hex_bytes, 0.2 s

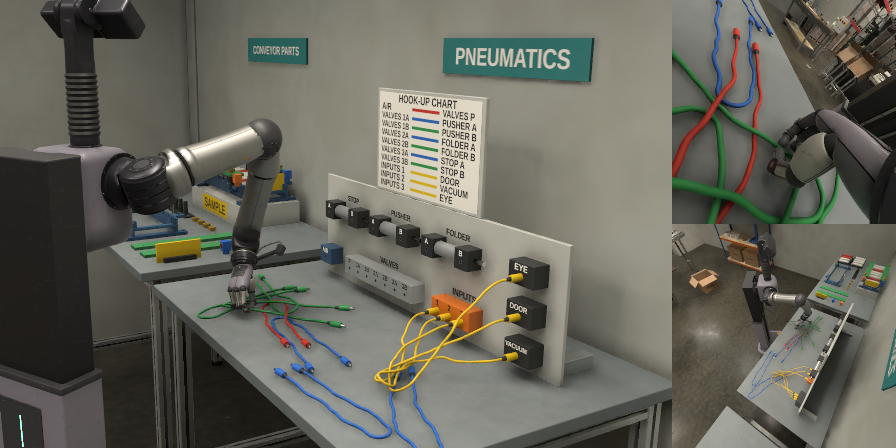R -202 633 1773, 20 98 -6, -31 0 -95, 0, tips 14 29 90, 16 45 92, 5 37 62, -8 34 56. Base. Camera 1488, 0 23 97, 100 -1 0

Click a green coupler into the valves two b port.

800800800800800800FFF8018138018087DD800800800800800800800800800800
